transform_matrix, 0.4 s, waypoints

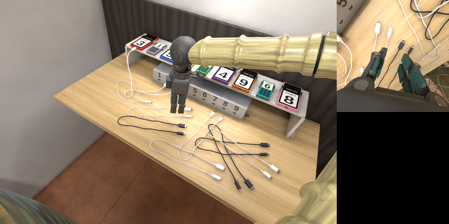R 673 -150 905, 1 0 -100, -99 -15 -1, 40. Camera 145 -172 1427, 68 7 -73, 16 -98 6
matrix: 0.149 -0.989 0.009 0.673 -0.989 -0.149 -0.001 -0.150 0.002 -0.009 -1.000 0.905; gripper: 0.040

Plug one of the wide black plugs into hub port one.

matrix: 0.000 -1.000 -0.001 0.649 -1.000 0.000 0.003 -0.162 -0.003 0.001 -1.000 0.873
